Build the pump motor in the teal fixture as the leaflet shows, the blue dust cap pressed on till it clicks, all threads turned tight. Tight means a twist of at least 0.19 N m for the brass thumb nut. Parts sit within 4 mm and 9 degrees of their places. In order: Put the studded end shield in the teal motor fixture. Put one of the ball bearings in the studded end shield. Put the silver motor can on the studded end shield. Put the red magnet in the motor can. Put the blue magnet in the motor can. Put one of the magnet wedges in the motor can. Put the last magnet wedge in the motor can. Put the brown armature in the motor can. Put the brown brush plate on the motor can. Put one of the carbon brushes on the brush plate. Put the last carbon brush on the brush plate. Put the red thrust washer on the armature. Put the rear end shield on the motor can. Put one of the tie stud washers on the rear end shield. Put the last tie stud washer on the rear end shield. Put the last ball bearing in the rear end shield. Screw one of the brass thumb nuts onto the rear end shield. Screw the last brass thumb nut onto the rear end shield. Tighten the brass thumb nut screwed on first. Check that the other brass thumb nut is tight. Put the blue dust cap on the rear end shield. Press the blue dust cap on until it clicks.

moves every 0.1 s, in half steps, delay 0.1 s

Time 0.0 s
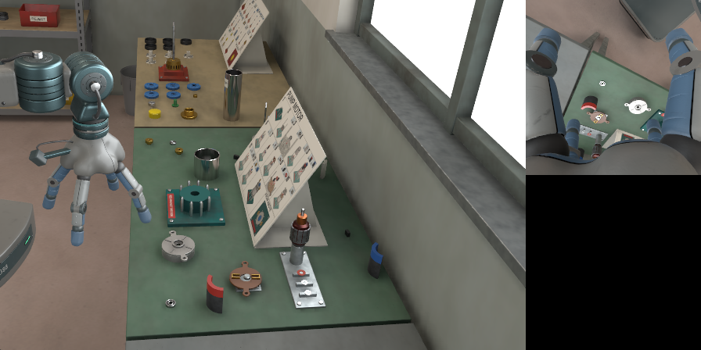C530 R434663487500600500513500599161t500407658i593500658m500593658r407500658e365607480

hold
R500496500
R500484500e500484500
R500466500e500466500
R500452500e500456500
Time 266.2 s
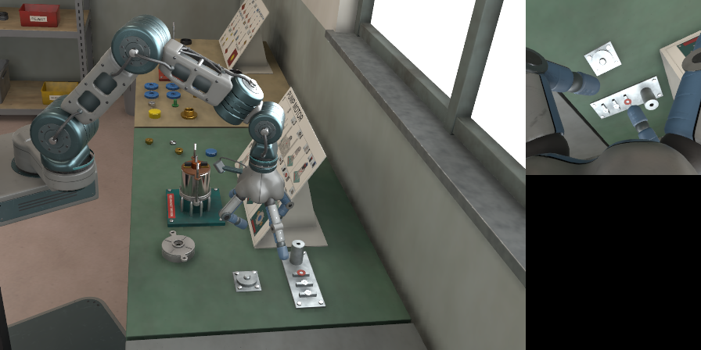C530 R513697525499600500591501541054t500468630i624500638m500541647r376500638e448598534

R579528454498560499500t500511498m500489484
R576524479498554499500t500506499m500490493
R568522512498546499500t500505499m500491497
R561524536498536499500t500502499m500497498
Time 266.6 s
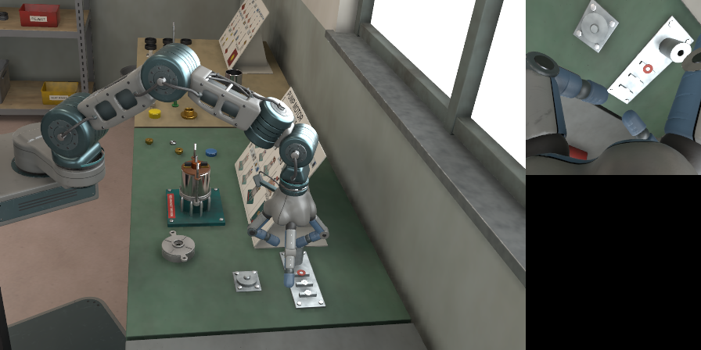C530 R529703516499600501600501499030t500479627i624500638m500527628r376500638e463610531

R551532554498526496500t500507495i498500502m500490492r504500504
R542544563498520496500t500501500i500500499m500495500r499500500
R526554547498512499500
R514556524t500498502i501500499
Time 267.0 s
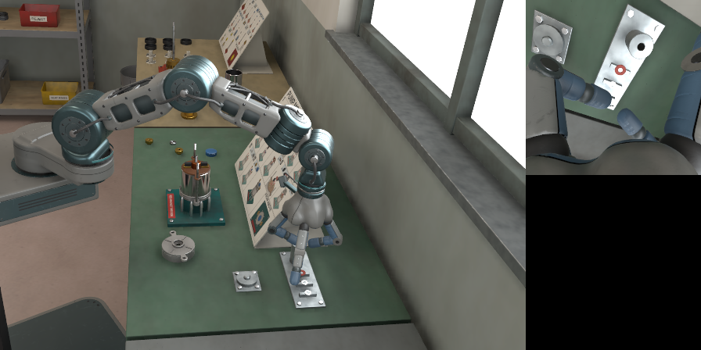C530 R539711527500600500598500480017t500483625i623500639m500520624r377500639e472618538

R504536508t500505496i498500502m500494495r501500501
R500512503501500498500t500500501i500500499m500500501r500500499
Rm500500501
Ri501500499r499500499
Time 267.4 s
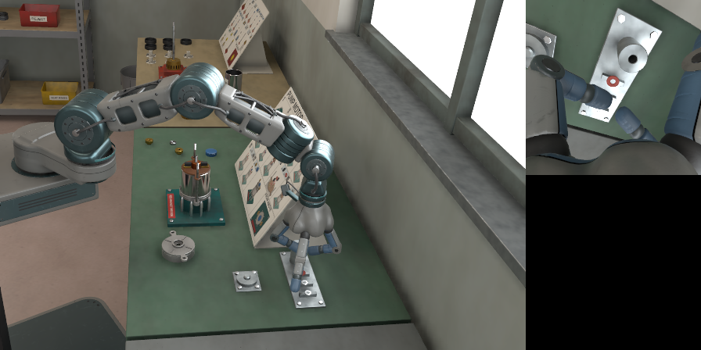C530 R540717529500600500598500479014t500484625i623500639m500517625r377500639e475623539

hold
Rm500500501
R501516498
R501544498e505530494
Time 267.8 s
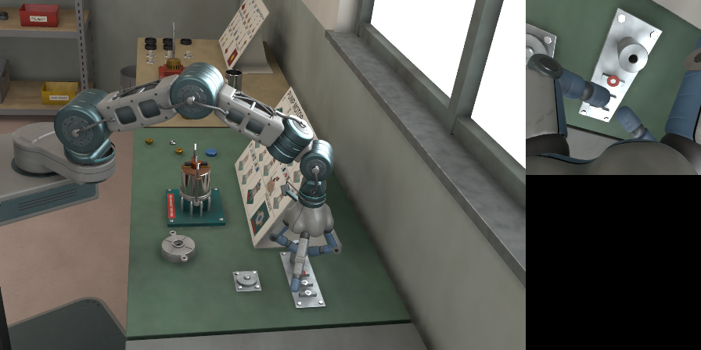C530 R540718529500600500598500479018t500482628i624500638m500519627r376500638e475622539

R501558498
R500554497
R501540498
R500528500
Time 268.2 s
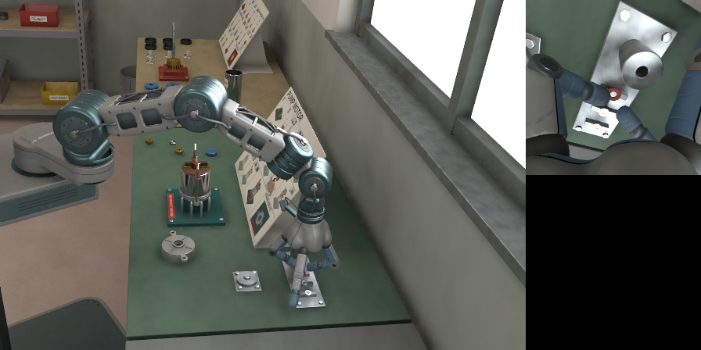C530 R540729528500600500598500479018t500482628i624500638m500518627r376500638e477629538

R500516500
hold
R499502502
hold
hold
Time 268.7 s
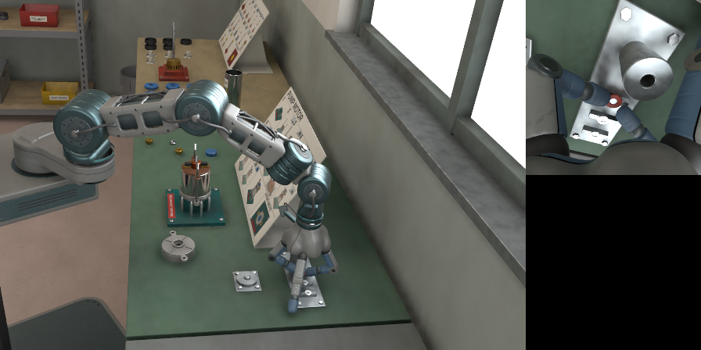C530 R540731528500600500598500479017t500482627i624500638m500518627r376500638e478631538

Rt500505500m500495500
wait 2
Rt500500501m500500501
Rt500501499i498500502m500498498r502500502
Rt500502498i494500505m500497497r507500506
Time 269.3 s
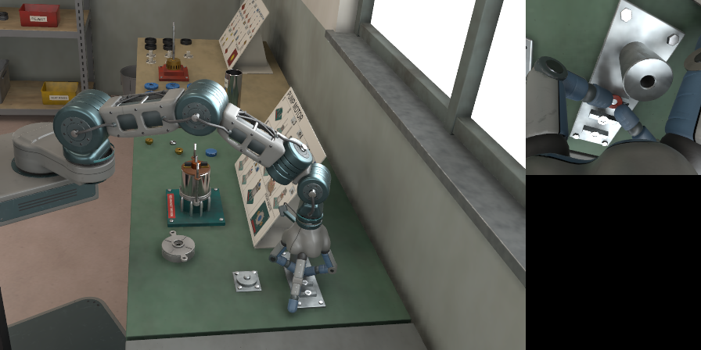C530 R540731528500600500598500479010t500486628i624500638m500515628r376500638e478631538

Ri493500506
Ri493500506r507500506
Ri493500505r507500505
Ri493500505r507500505
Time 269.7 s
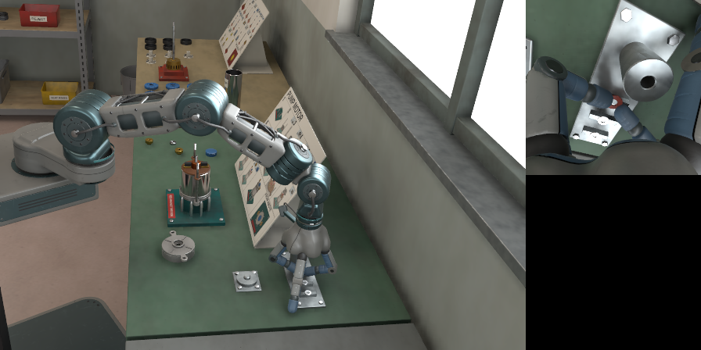C530 R540732528500600500598500479010t500486627i619500643m500515627r381500643e478631538

hold
Ri493500505r507500505
hold
hold
Ri493500505r507500505
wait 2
R500496500
R500488500
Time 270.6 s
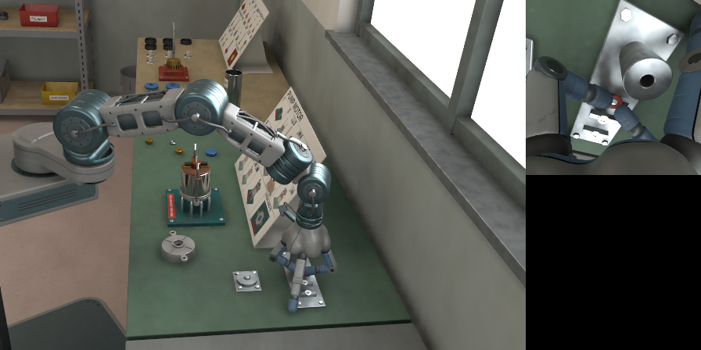C530 R540731528500600500598500479010t500486627i615500646m500515627r384500645e478631538

R502484501i493500505r507500505
R502478501i495500503r507500505
R500460500
R498440496
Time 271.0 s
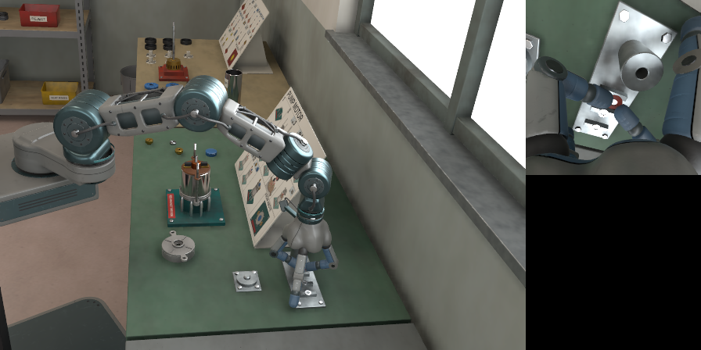C530 R540727528500600500598500479010t500486627i607500651m500515627r392500651e477629538

R492424488i498500501r500500499
R486416479i497500502r498500499
R475416461500498500500r499500499
R462424451500496500500r502500501
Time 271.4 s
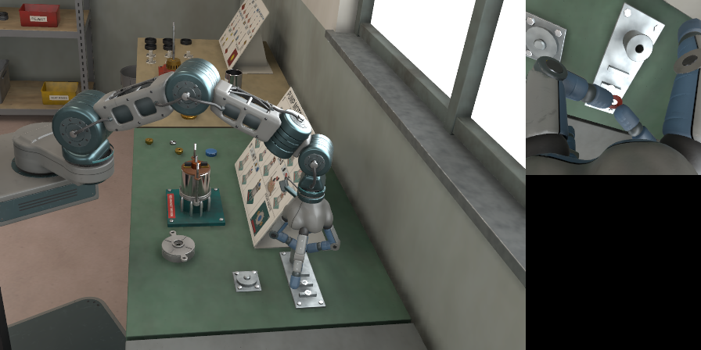C530 R538711525501600500598499479010t500486627i604500653m500515627r393500651e473620538

R454440458500492503500r500500499
R450456472500488503500i501500499r501500501
R448466494499484502500r503500501e449460490
R445468514500480500500
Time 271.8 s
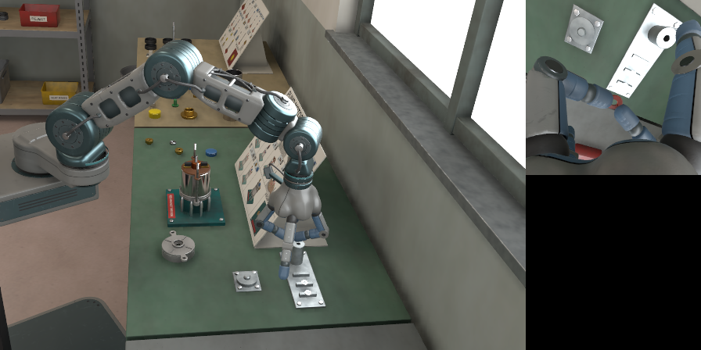C530 R530700517500600500599500485010t500486627i603500653m500515627r394500651e464609533

R437468539500472500500i498500501r501500500
R431470565502466501500r502500501
R432470581500464503500
R435472586500466503500
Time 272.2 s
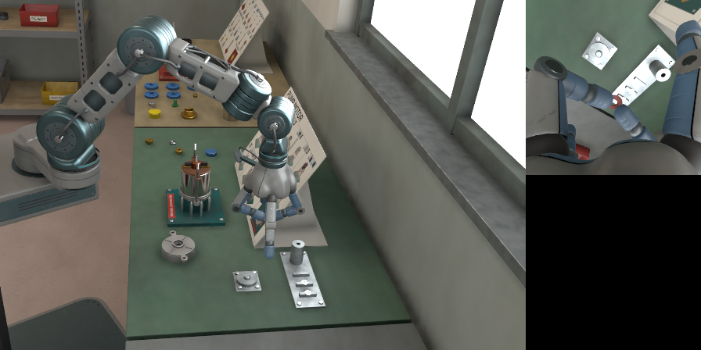C530 R514692527501600500600499508010t500486627i603500653m500515627r397500653e451599535

R440476590502466501500
R440476593502466501500
R441474594500466503500
R443474595500466503500
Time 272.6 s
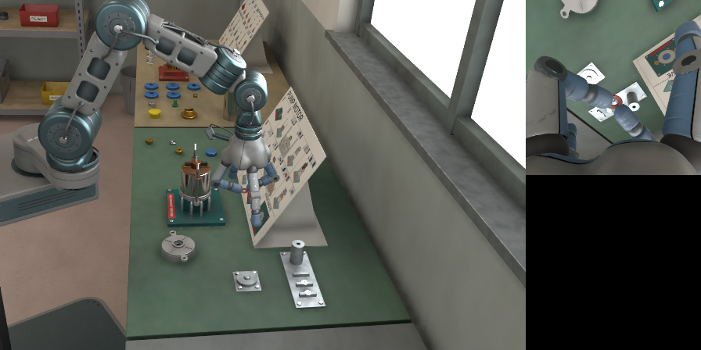C530 R501687546501600500595499533010t500486627i602500654m500515627r398500654e438590542

R444476594502466501500
R443474593502466501500
R443474593500466503500e460490511
R444474594499466502500
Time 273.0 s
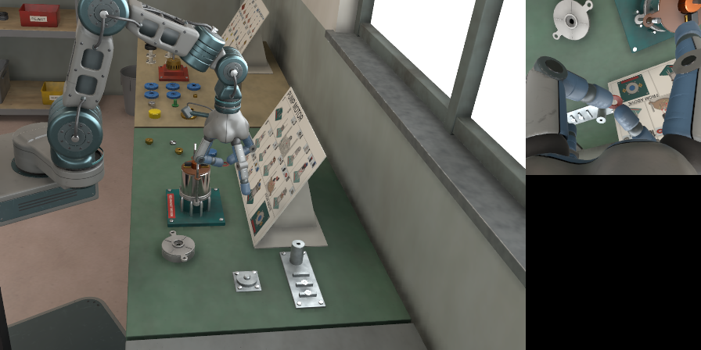C530 R489681566501600500583499555010t500486627i602500654m500515627r398500654e427585547

R442476590502466501500
R443480593502466501500
R446494585502468501500
R453510573502472501500
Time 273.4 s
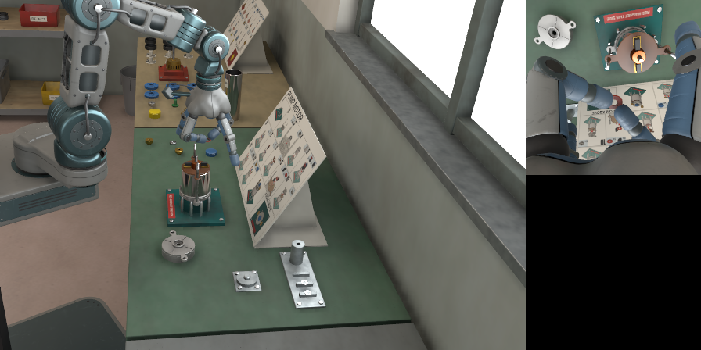C530 R477677585501600500567500574010t500486627i602500654m500515627r398500654e420584550

R471532546502482501500
R485546521
R495534506500498500500
hold
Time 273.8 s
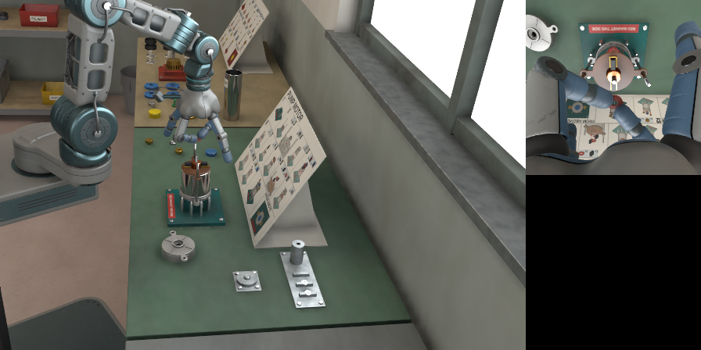C530 R471684594500600500558500581010t500486627i602500654m500515627r398500654e421584553

hold
hold
hold
hold
R500522500
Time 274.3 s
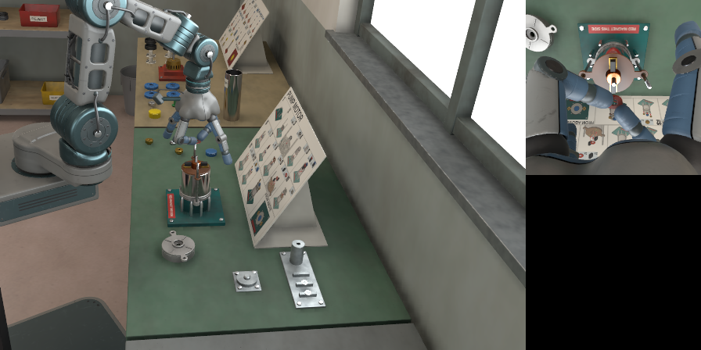C530 R471684594501600500558500581010t500486627i602500654m500515627r398500654e422584554

R500544500
R502546501
R500534500502500501500
R498524499
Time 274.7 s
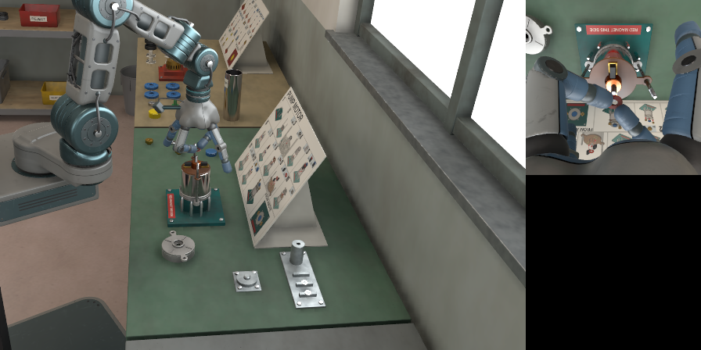C530 R471691594500600500558500581010t500486627i602500654m500515627r398500654e425585557

R500518500500500500500
R500510500
hold
hold
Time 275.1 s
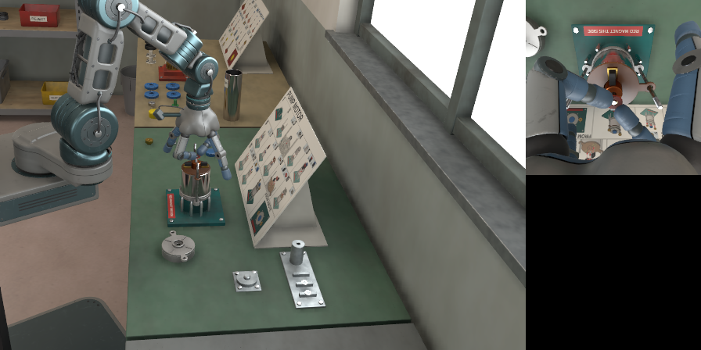C530 R471695594500600500558500581010t500486627i602500654m500515627r398500654e427585558

hold
R500514500
R500524500
R500518500
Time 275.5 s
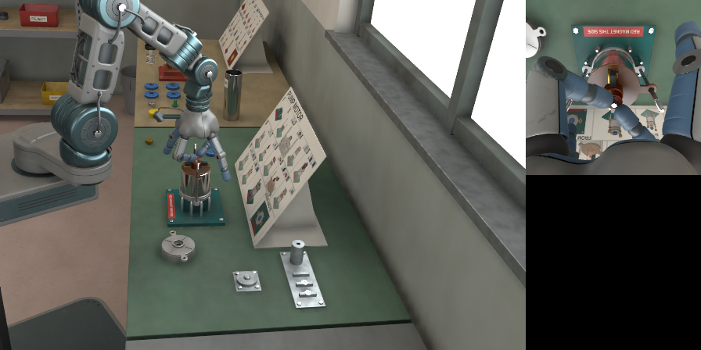C530 R471697594500600500558500581010t500486627i602500654m500515627r398500654e428586558

hold
hold
hold
Rt500501499m500498498
Rm500499500
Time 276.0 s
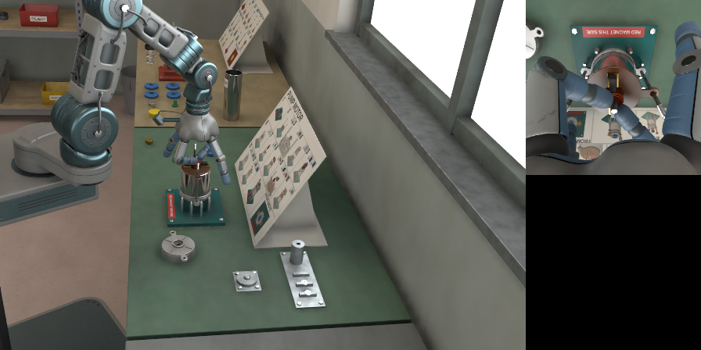C530 R471698594500600500558500581010t500486627i602500654m500515627r398500654e429586559

Rt500499500m500501500
Rt500496500m500504500
Rt500494500m500505500
Ri508500495r492500495
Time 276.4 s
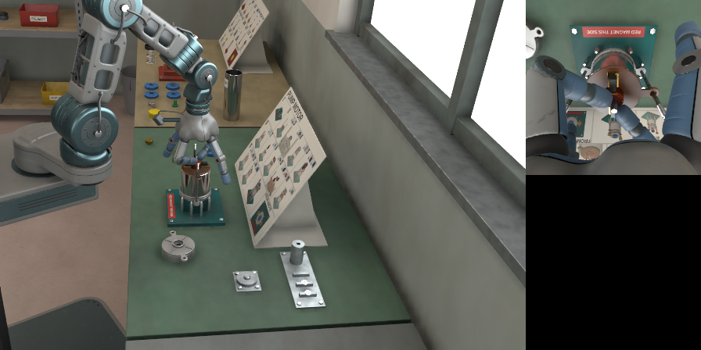C530 R471698594500600500558500581014t500484627i602500654m500517627r398500654e429586559

Ri514500491r486500491
Ri514500490r486500491
Ri513500490m500501500r488500492
Ri510500492r491500493
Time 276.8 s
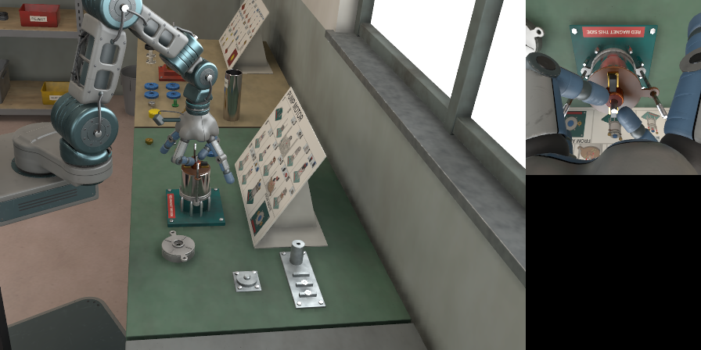C530 R471698594500600500558500581021t500480627i615500646m500520627r386500646e429586559

R502498501i506500496r492500494
R500490500i504500497
R500480500i502500498r497500497
R500468500
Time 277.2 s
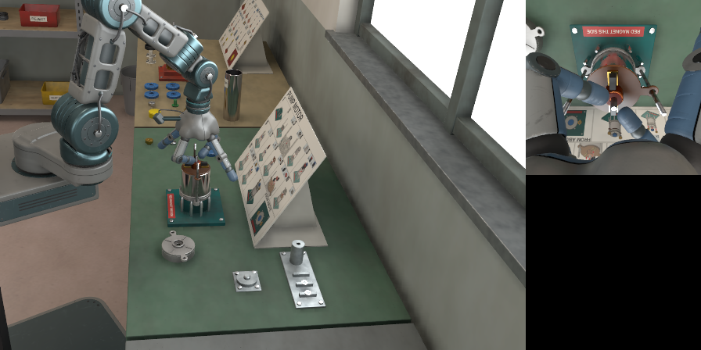C530 R471697594500600500558500581022t500480627i623500639m500521627r377500639e428586559

R500462500
R500474500
R500490500
hold
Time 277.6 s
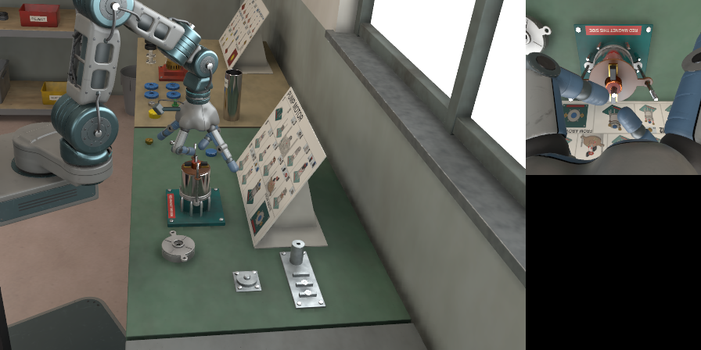C530 R471691594500600500558500581022t500480627i624500638m500521627r376500639e425585556

hold
R500486500
R500472500
R500464500
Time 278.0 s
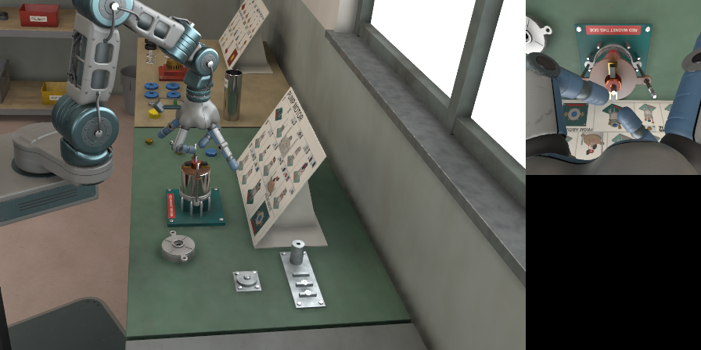C530 R471690594500600500558500581022t500480627i624500638m500521627r376500639e424584556

R500468500
R500480500
hold
hold
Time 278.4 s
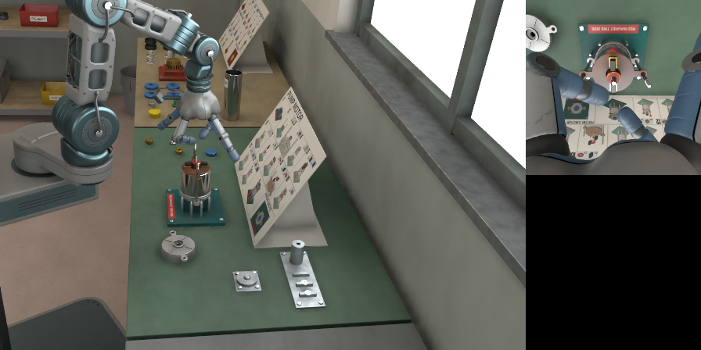C530 R471683594500600500558500581022t500480627i624500638m500521627r376500639e422584554

hold
Rt500497505i499500501m500502504r501500501
Rt500484520i492500507m500516520r508500507
Rt500461530i481500513m500543531r519500513
Rt500438525i474500516m500560526r526500516
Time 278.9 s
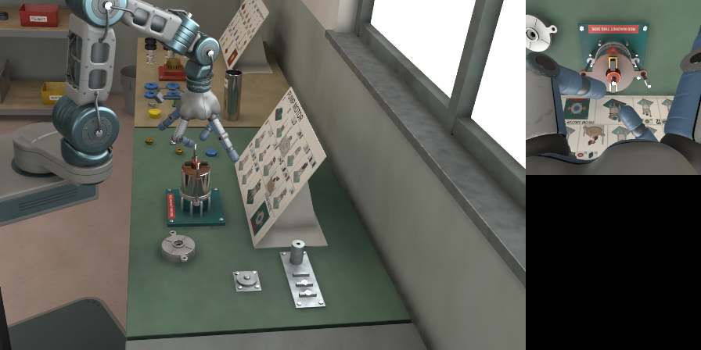C530 R471683594500600500558500581038t500471640i620500642m500528639r380500642e422584554

Rt500445511i476500513m500554513r523500513
Rm500534502
Rt500485498m500520498
Rm500510498
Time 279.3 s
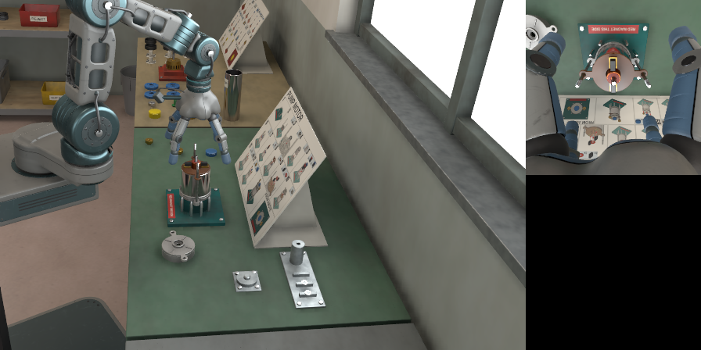C530 R471683594500600500558500581157t500410658i595500656m500586659r404500657e422584554

Ri499500501
R503504484t500512499i487500500m500489499r513500500
R505512455i487500500
R509520425500498500500t500510499m500489500r512500500
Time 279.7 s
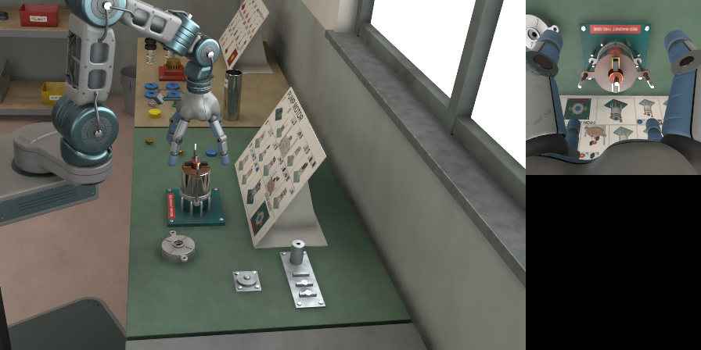C530 R471684592500600500558500582156t500413659i588500658m500588658r412500658e422584554

R510526405t500510500i489500500m500489500r511500500
R506532394500496500500t500512500i488500500m500488500r512500500
R500536392500492500500t500512500i488500500m500489500r511500500
R491538394498488499500t500511500i489500500m500489500r511500500
